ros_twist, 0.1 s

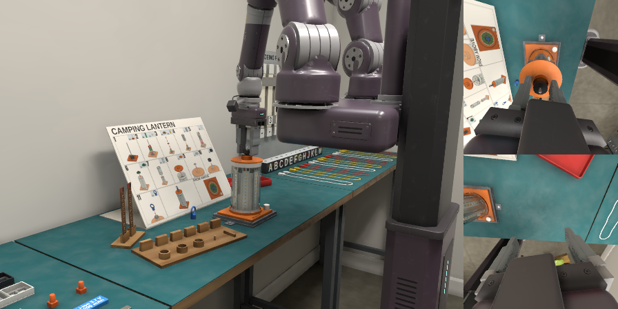R 339 -299 218, -1 0 -100, 27 -96 0, 94. L 344 -49 201, 0 0 -100, -99 15 0, 38. Base. Camera -304 978 407, 56 -81 -18, -82 -57 2

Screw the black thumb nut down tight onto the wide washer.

right_twist: {linear: {x: 0.000, y: 0.000, z: 0.000}, angular: {x: 0.00, y: 0.00, z: 0.00}}
right_gripper: {position: 0.094}
left_twist: {linear: {x: 0.001, y: 0.006, z: 0.004}, angular: {x: 0.02, y: 0.00, z: 2.19}}
left_gripper: {position: 0.038}
cmd_vel: {linear: {x: 0.000, y: 0.000}, angular: {z: 0.00}}
